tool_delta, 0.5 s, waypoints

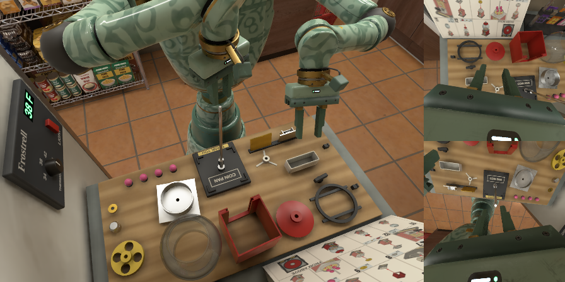R 3 420 395, 1 100 0, -78 1 -63, 26. L 217 530 366, 4 82 -57, -100 -1 -7, 36. Base. Camera 792, -3 84 55, 100 4 0

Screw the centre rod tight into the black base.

R503503560500500500500 L500499500501500499500 B500500500
